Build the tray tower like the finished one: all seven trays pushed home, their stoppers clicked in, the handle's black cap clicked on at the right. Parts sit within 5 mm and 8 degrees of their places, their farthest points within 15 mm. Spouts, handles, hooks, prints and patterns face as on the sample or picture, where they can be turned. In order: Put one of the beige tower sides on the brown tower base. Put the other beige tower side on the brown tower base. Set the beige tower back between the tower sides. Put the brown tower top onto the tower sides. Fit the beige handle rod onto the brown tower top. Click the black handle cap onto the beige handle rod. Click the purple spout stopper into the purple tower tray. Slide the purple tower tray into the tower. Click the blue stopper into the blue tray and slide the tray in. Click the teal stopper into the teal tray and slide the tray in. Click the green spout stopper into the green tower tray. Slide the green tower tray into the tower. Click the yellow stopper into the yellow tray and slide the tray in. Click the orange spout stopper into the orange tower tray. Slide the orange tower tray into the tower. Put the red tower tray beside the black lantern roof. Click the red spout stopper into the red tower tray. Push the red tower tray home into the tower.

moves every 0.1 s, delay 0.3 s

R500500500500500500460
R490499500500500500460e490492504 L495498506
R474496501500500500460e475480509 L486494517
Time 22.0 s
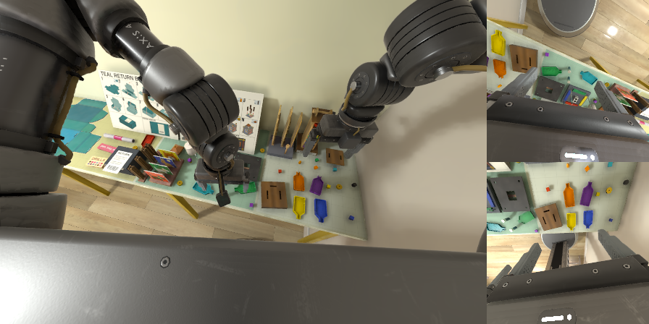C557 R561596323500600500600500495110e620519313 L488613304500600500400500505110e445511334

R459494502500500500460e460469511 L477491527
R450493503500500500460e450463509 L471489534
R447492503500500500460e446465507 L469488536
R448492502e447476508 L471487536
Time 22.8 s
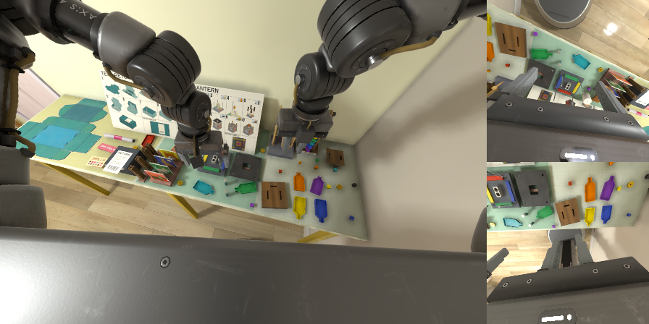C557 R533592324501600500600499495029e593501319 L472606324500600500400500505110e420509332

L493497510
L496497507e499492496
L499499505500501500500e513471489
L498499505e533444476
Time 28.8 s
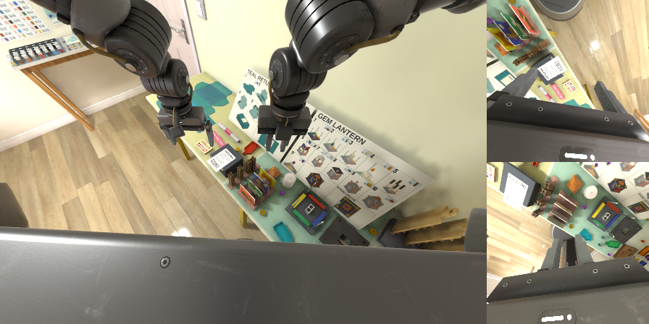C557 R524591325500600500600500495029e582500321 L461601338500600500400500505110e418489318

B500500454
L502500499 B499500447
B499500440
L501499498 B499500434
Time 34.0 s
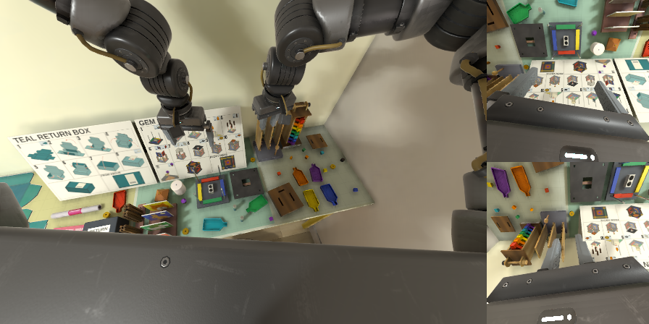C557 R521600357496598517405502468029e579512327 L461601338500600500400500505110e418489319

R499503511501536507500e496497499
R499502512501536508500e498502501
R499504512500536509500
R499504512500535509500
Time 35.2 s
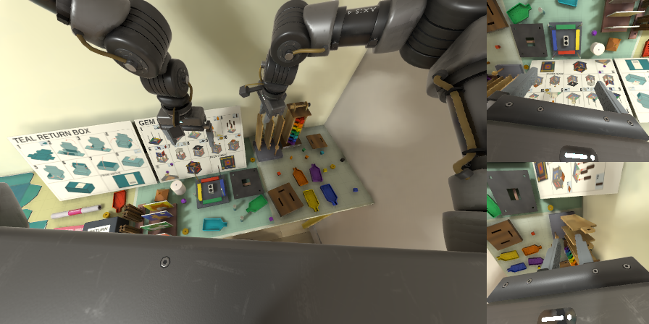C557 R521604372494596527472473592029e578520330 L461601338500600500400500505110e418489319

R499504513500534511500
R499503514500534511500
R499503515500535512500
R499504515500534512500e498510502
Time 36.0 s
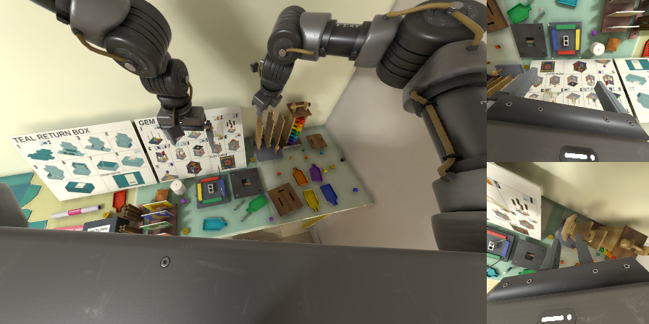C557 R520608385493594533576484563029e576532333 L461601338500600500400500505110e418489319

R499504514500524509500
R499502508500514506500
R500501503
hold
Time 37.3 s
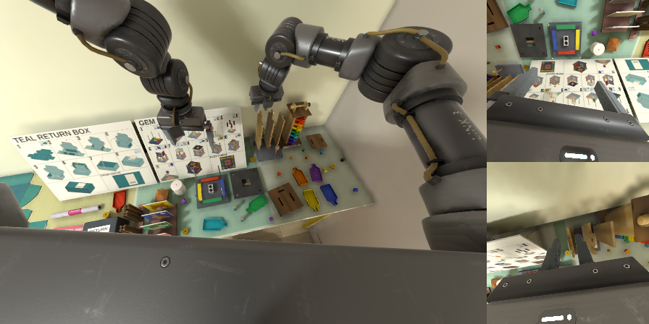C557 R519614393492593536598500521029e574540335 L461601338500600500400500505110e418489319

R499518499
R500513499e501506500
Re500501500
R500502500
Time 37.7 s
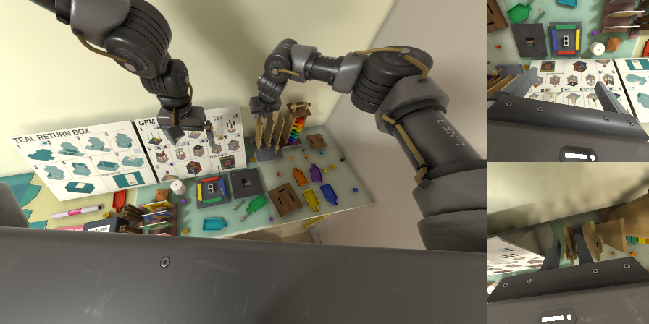C557 R519625393492593536598500521029e574547335 L461601338500600500400500505110e418489319

hold
hold
R500499500501500500471
hold
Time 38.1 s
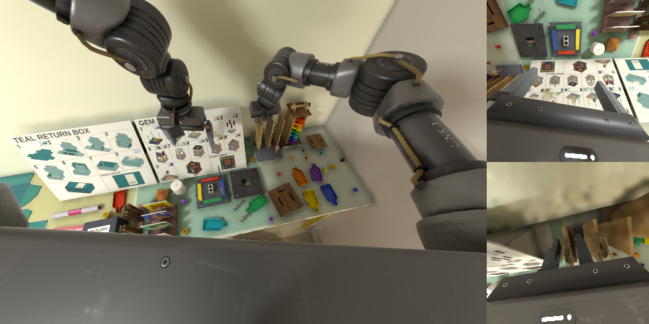C557 R519628393492593536598500521029e574549335 L461601338500600500400500505110e418489319

hold
hold
hold
hold
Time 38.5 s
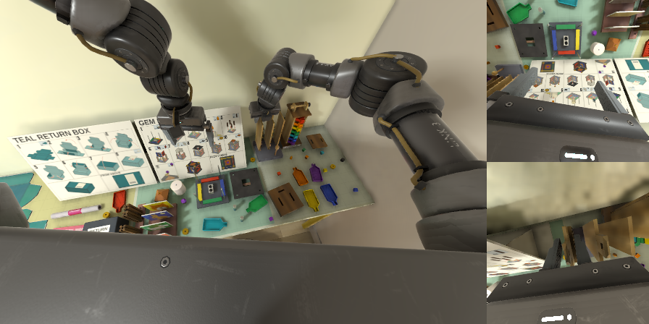C557 R519628393492593537598500521017e574549335 L461601338500600500400500505110e418489319

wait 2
R500488499
R501478497500498500500
R507477486500488500500
R513483474499476500500
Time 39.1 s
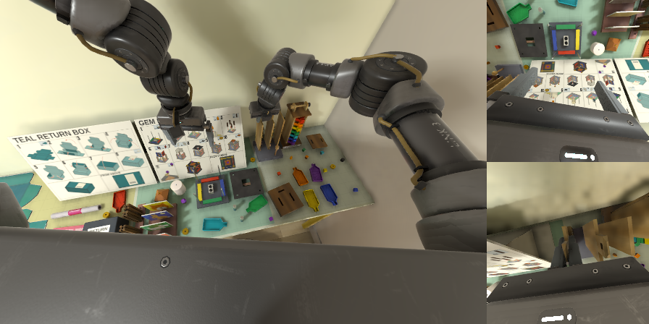C557 R519628393492592537598500521006e574549335 L461601338500600500400500505110e418489319

R517490467499469500500e549490490
R517495466500465500500e547492488
R515499468500464500500
R514500469499463500500
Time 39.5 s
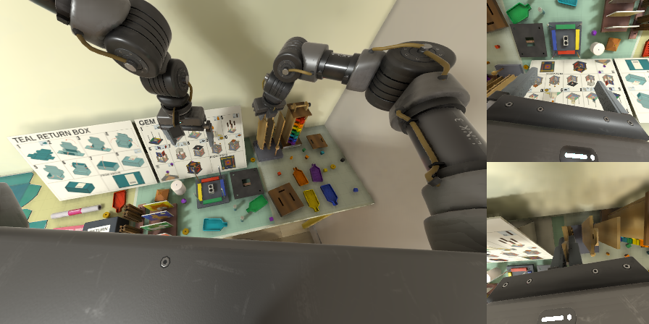C557 R522620387486593535593500537006e584544334 L461601338500600500400500505110e419489319

R513499471499463500500
R513499472499463500500
R513499473500463500500
R512499475500464500500e511492494
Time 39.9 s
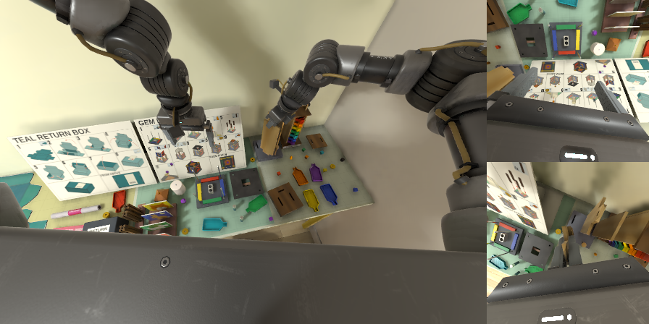C557 R528619374471593524562500578006e601542329 L461601338500600500400500505110e418489319

R511499475500464500500e505489496
R511499475500464500500
R511499475500463500500
R512499475499463500500
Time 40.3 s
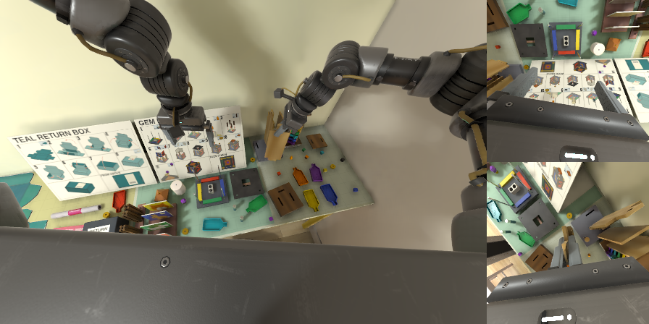C557 R534619361463593503507500600006e609539325 L461601338500600500400500505110e418489319

R512499476500464500500
R512499475500464499500
R511499475500464499500e488482503
R512498475500464500500
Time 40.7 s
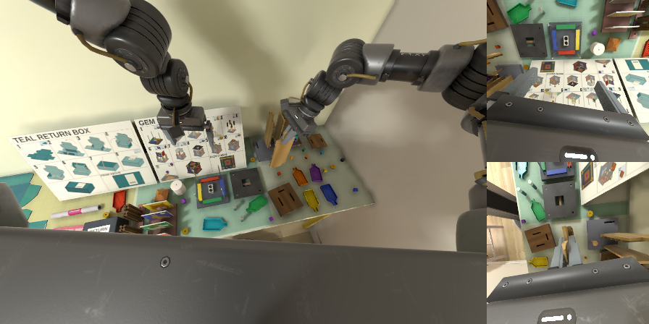C557 R539618352465592485460500592006e609536324 L461601338500600500400500505110e418489319

R512498474500464500500
R513499473500464500500
R514499472500464500500
R514499471500464500500
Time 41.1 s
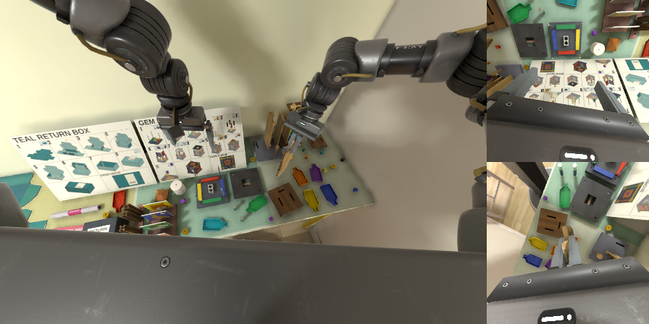C557 R544618341478593470419500559006e605529325 L461601338500600500400500505110e418489319

R514500469500464499500e486485501
R514502468500465500500e486488501
R513509472499469500500e489495503
R511514478500474500500
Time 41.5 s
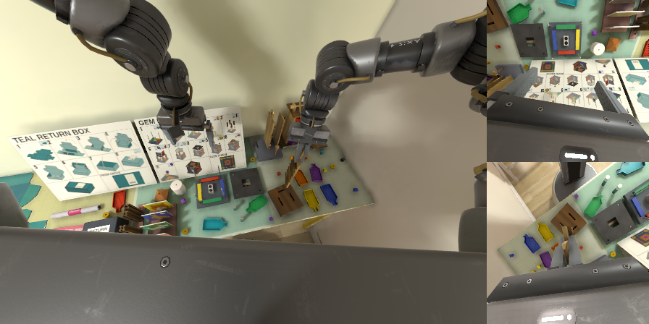C557 R550617328499593463400500503006e599522326 L461601338500600500400500505110e418489319

R506511488500485500500
R502504497500495500500
R500500500
hold
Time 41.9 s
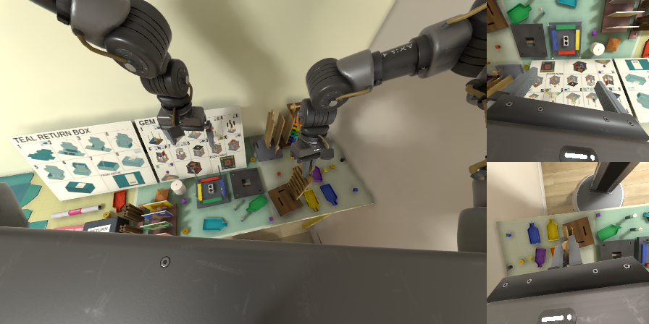C557 R555621318514593465407500464006e595522327 L461601338500600500400500505110e418489319

hold
R500500498
R500502496
R500504497
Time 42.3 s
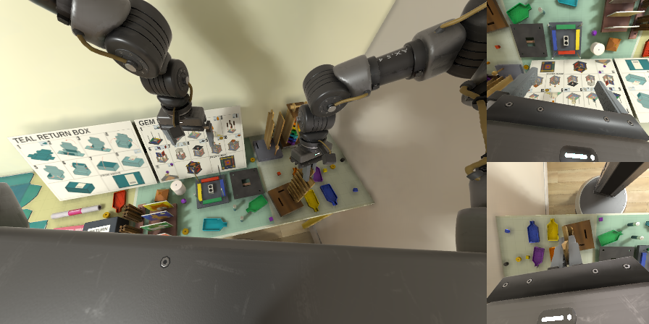C557 R556622317515593466408500460006e595522327 L461602338500600500400500505110e418489319

R500504499
R500505500
R500506500
R500507500
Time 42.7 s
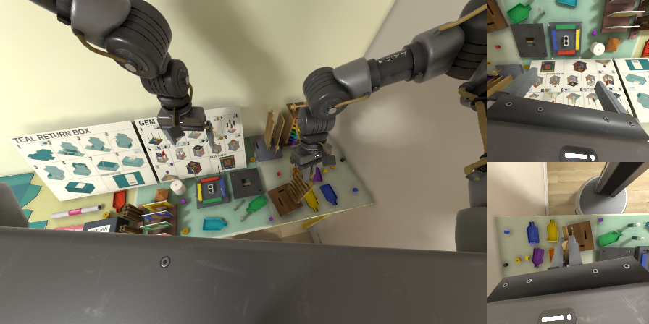C557 R556623316515593466408500460006e595523327 L461602338500600500400500505110e418489319

R500508499
hold
hold
hold
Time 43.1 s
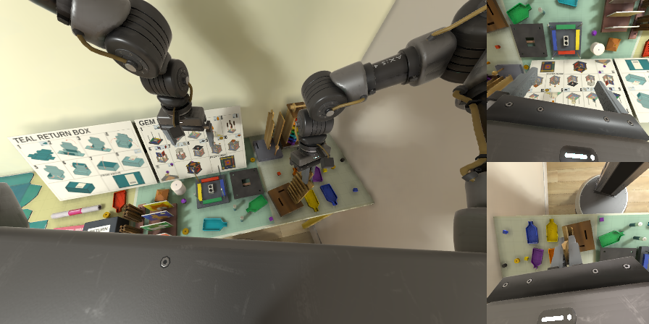C557 R556625316515593466408500460006e595525328 L461602338500600500400500505110e418489319

R501507500
R501511500
R500513499
R500513499
hold
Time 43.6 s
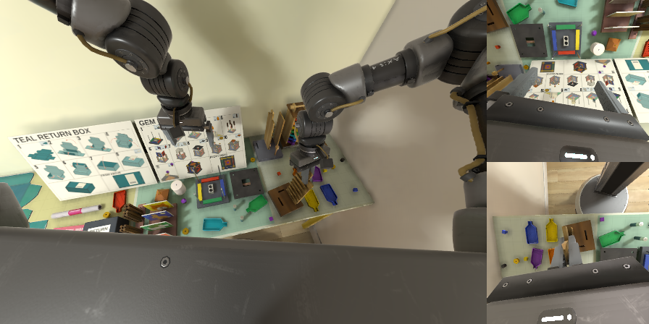C557 R556627316515593466408500460006e595525329 L461602338500600500400500505110e418489319

R501507500
hold
hold
R501503499
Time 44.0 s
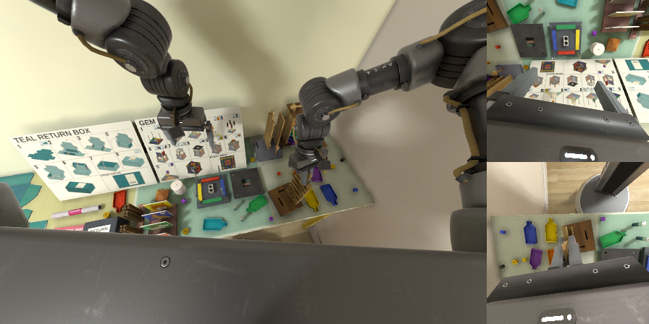C557 R556629316516593466408501460006e594528329 L461602338500600500400500505110e418489319

R501500499500500500516
R501499499
hold
hold
hold
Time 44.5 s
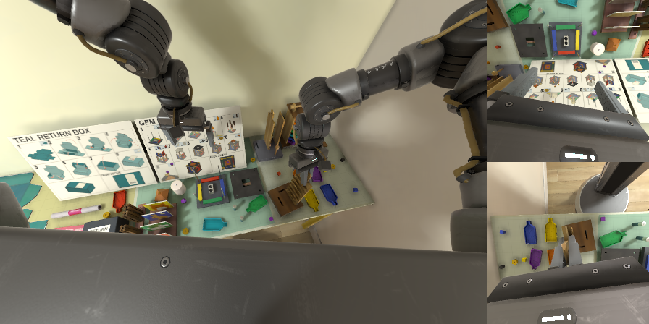C557 R556629316515593466408500460006e594527329 L461602338500600500400500505110e418489319

hold
hold
R500500500
hold
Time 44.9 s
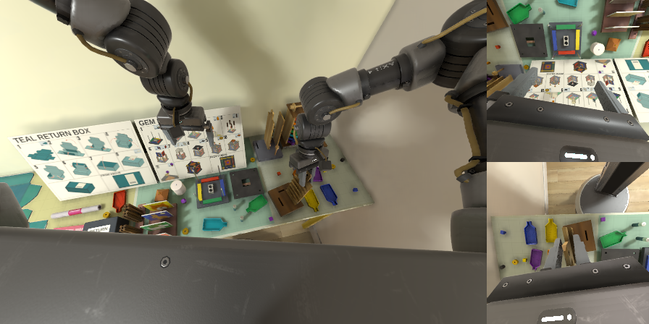C557 R556628316515593466408501460022e594527329 L461601338500600500400500505110e418489319

hold
R500488500
R500477500
R500472500
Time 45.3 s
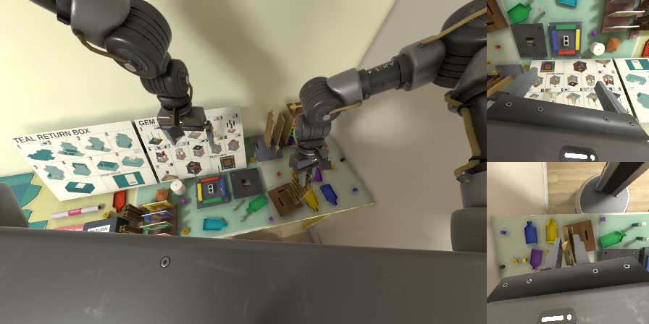C557 R556628316515593466408501460022e594527329 L461601338500600500400500505110e418489319

R500472499500500500506
R499470501500501500500e501476491
R498469505500504499500e499474490
R495471515503514496500
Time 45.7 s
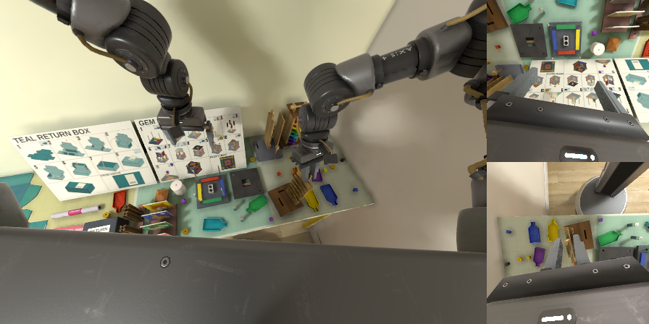C557 R556619316515593466408501460022e595522327 L461602338500600500400500505110e418489319

R492474526507526492500
R490480531508532490500
R490487531508533490500
R491491530508533491500e485488499
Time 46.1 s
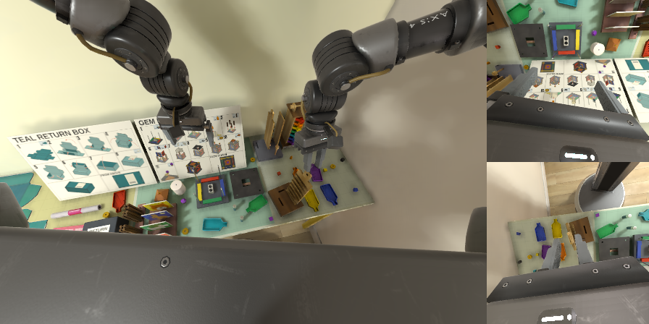C557 R554606321514593467404505474028e596511323 L461601338500600500400500505110e418489319

R491493529508534492500e485488499
R492493528509534492500
R492494526508534493500
R492494526508534493500
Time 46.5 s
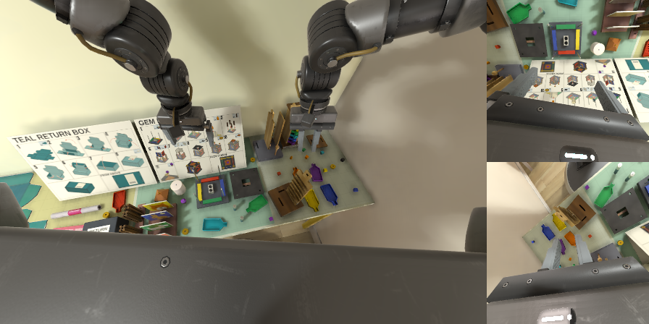C557 R550601333512595472405519524028e590507323 L461601338500600500400500505110e418489319

R493496526507534493500e486496501
R492497525507534494500e485496501
R492498525507534495500e489503503
R492501524507534495500
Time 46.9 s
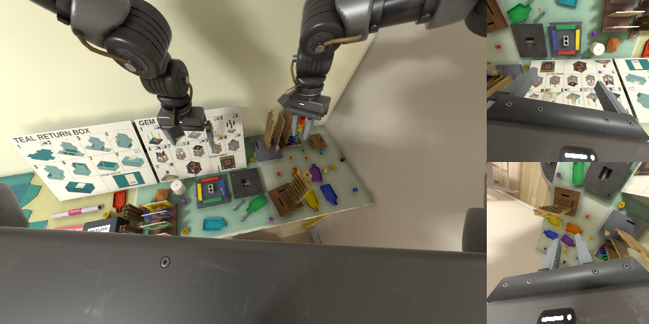C557 R547598345510597478431523569028e586507324 L461601338500600500400500505110e418489319

R493502525507535495500
R493504526507535496500e487505505
R492506525506535496500e486505504
R492506524506535497500e488511506
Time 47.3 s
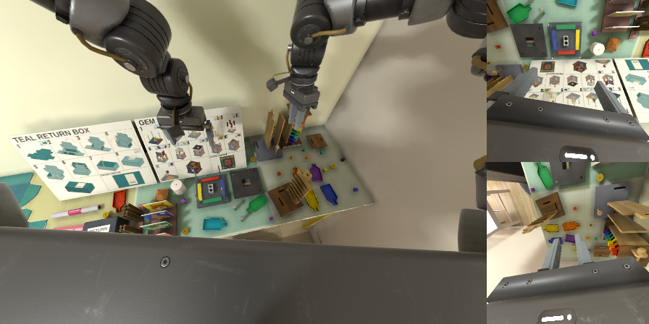C557 R543598356508598483476519595028e580507325 L461601338500600500400500505110e418489319

R492508524506535498500e491515507
R492509525506535498500e489517508
R493510526506535498500
R492512526505535499500e484517506
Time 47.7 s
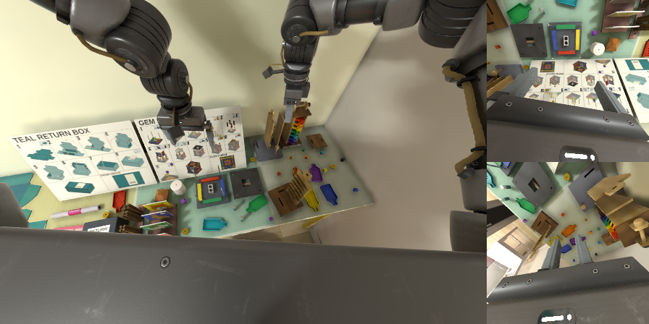C557 R540601368505599489534509594028e574513328 L461601338500600500400500505110e418489319

R491512528505535499500e480517505
R490511530505535500500e475520506
R490512531505534500500e471523505
R491513531504531501500
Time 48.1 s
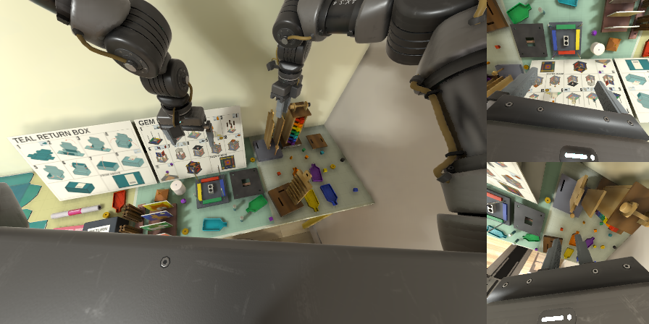C557 R537605378503600494572502569028e569518331 L461601338500600500400500505110e418489319

R492512528503525501500
R495507517502514500500
hold
hold
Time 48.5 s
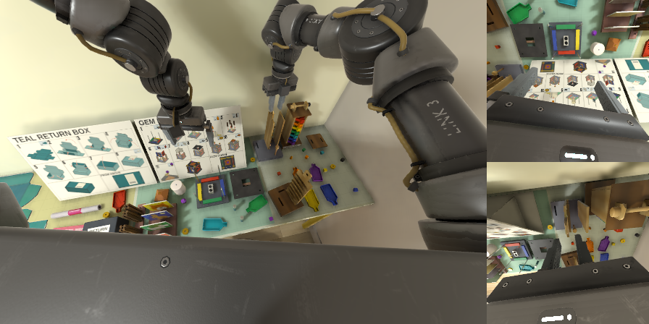C557 R533610391500600499596500528028e556528333 L461601338500600500400500505110e418489319

hold
hold
hold
R499509500
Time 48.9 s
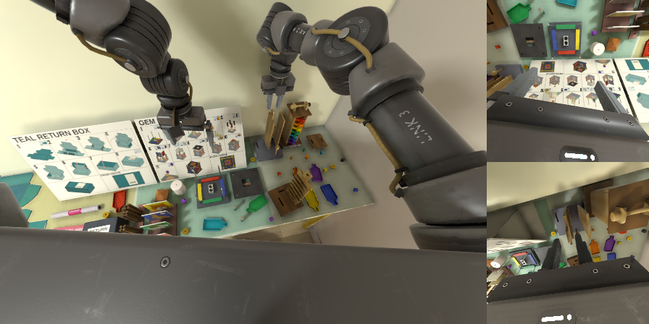C557 R532611393501600500598499521028e549534333 L461601338500600500400500505110e418489319

R500519499501500501500
R501526499
R502526500
R500525500
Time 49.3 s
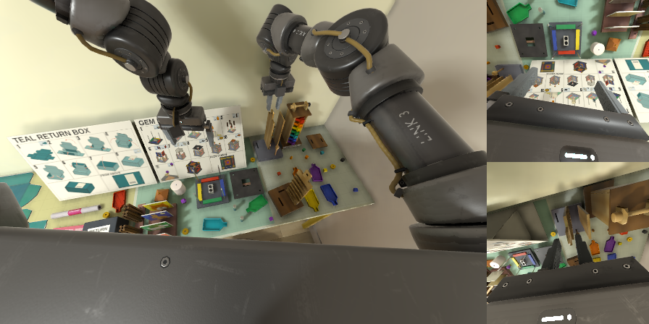C557 R532614393501600500598500521028e549534333 L461601338500600500400500505110e418489319

R499523500
R499518500
R500513500
hold
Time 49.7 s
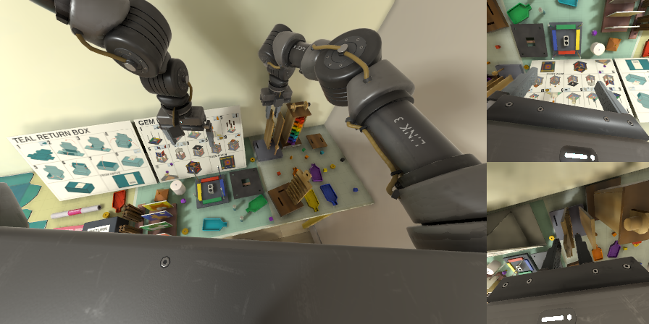C557 R532624393500600501598500521028e551541334 L461601338500600500400500505110e418489319

R500502500
hold
R500500500500499500472
hold
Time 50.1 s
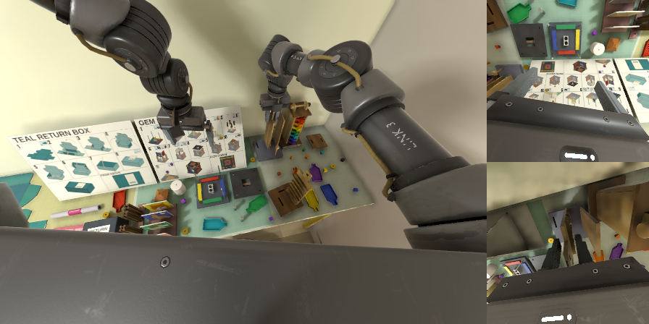C557 R532629393500600501598500521028e550545334 L461601338500600500400500505110e418489319

R500500500500500500500
hold
hold
hold
